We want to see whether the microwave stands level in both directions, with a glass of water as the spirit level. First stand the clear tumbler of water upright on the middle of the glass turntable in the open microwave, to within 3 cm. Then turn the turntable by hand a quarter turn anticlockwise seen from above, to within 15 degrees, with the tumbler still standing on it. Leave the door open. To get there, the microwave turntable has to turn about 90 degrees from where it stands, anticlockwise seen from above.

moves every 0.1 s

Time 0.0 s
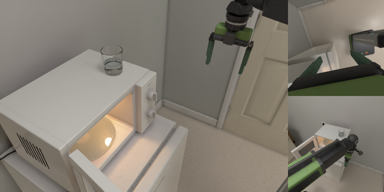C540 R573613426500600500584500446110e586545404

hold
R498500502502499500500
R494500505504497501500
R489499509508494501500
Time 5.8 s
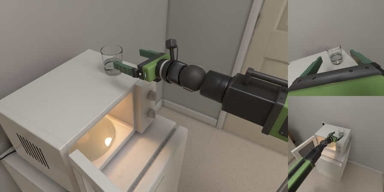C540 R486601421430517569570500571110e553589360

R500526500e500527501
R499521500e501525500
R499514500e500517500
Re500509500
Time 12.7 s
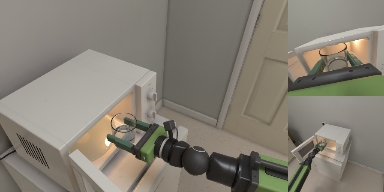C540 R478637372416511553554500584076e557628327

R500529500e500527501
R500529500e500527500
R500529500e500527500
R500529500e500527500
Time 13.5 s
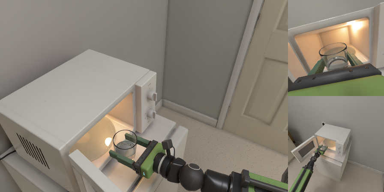C540 R478657372416511553554500584076e557648327

R500517500e501521500
R500510500e501513500
hold
hold
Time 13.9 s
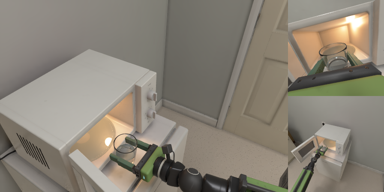C540 R478660372416510553554500584076e557653327

hold
R494500504
R485500509
R473500517
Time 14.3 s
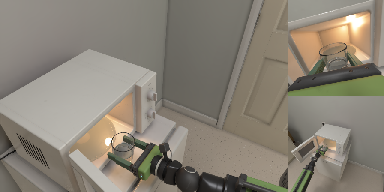C540 R474660374416510554554500584076e555653328

R464500522
R457500527
R453499530
R450499532
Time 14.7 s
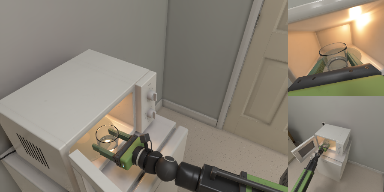C540 R459660384416510554554500584076e540653337

R450499532
R451501531
R453502529499500499500
R457503526
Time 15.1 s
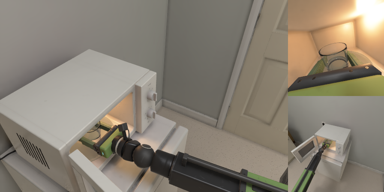C540 R441661395416511553554500584076e522653348

R462504523499500498500
R472505518499500498500
R481507513498500497500
R490508507498500497500
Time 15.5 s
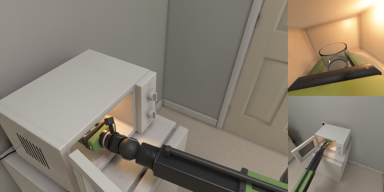C540 R431663401417514553554500584076e511653355

R496508502498500497500
hold
hold
hold
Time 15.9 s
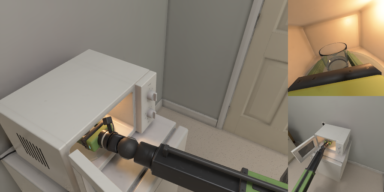C540 R431665402417517553554500584076e509653356

hold
R500501500500500500525
hold
hold
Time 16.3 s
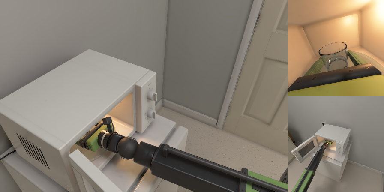C540 R431665402417517553554500584098e509653356

hold
hold
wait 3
R508500495
R517500489
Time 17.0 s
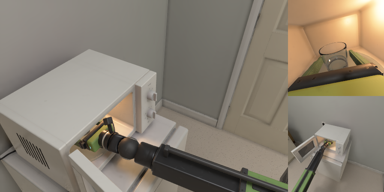C540 R432665401417517553554500584101e510653355

R530500481
R538500476
R542500473
R541500473500500500460
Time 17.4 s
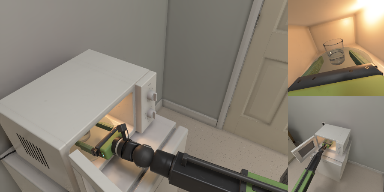C540 R444665393417517553554500584101e522653348

R533501474500500500460
R522503475499500499460
R506505475499500498460
R494507475499501497460
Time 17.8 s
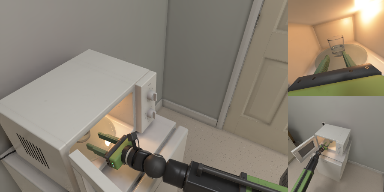C540 R452666383417519553554500584043e531653339

R485508477498501497460
R481509478498502497464
R479510481497502497500
R479511482497503496500
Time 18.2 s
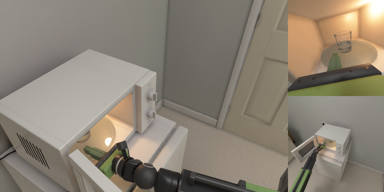C540 R446669376419523554556500583000e525653332

R483512487497503496500
R489512492497502496500
R494510497498501496500
R498509499498500497500
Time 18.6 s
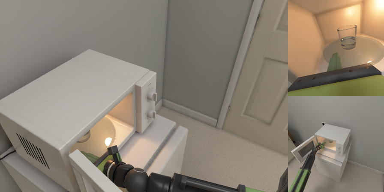C540 R442673373422529556558500581000e518653329

R499506499
hold
hold
R504504501
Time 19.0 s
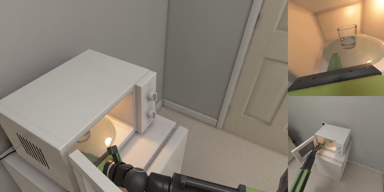C540 R442673373422529555558500582000e518653329

R511504503
R520504508
R527504513
R531504520
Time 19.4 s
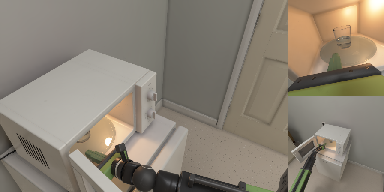C540 R449673376422529555557500582000e524653331

R531504525
R528504530
R525504535
R520504538
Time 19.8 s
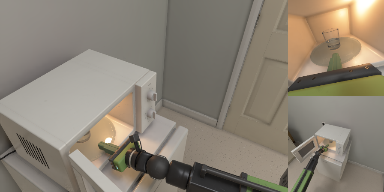C540 R459673386422529555557500582000e533653338

R514504540
R508504540
R504504539
R500504532
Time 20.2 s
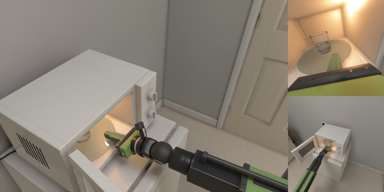C540 R462673399422529555557500582000e536653350

R499504523
R499504514
hold
hold
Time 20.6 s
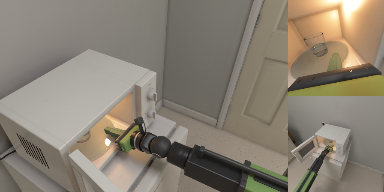C540 R461673404422529555557500582000e536653355

hold
R501498501501501501500
R501493500502501503500
R503488495503500504500
R507487487503500504500
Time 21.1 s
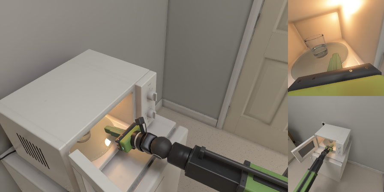C540 R462671403421526556558500582000e536653354

R513488475503499504500
R519489463503498504540
R524489454503498504540
R525490450503498504540
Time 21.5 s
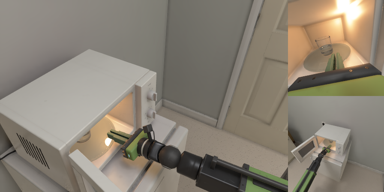C540 R468667392419520555556500583013e544653344

R525490451502498504540
R523491454502497504540
R519492464502498503540
R513494473502498502540
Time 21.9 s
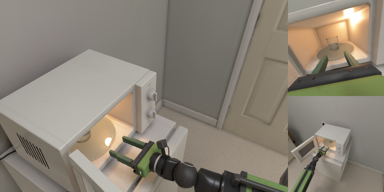C540 R475664377417516554554500584064e555653330

R507497485501499501539
hold
hold
hold
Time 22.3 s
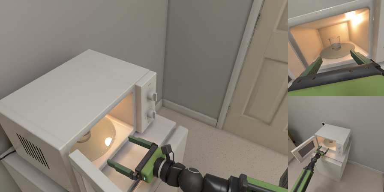C540 R478663372416514553553500585110e557653327

hold
hold
hold
hold
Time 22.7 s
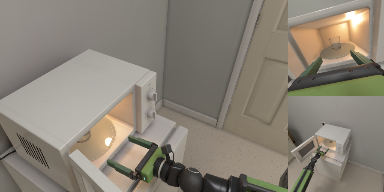C540 R478663372416514553553500585110e557653327

hold
hold
hold
hold
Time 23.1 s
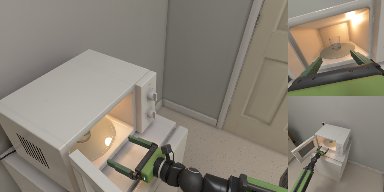C540 R478663372416514553553500585110e557653327

done
